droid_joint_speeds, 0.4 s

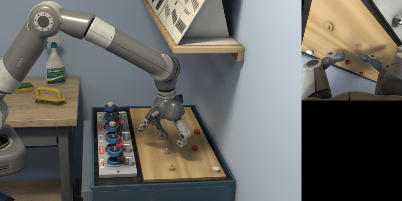R joints 25 28 -5 90 -5 66 -159, 621 -258 76, 18 7 -98, -26 97 3, 35, tips 0 -30 158, 30 124 157, 0 28 160, -30 123 158. Torso joints 743. Base. Camera -168 -1582 799, 44 83 -35, 89 -46 2

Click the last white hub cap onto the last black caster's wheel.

[0.11, 0.47, -0.12, -0.65, 0.05, 0.21, 0.01, 0.77, 0.000, 0.000, 0.000, 0.000, 0.000, 0.000, 0.000, 0.000, 0.000, 0.000, 0.000, 0.000, 0.003, 0.000, 0.000, 0.000]
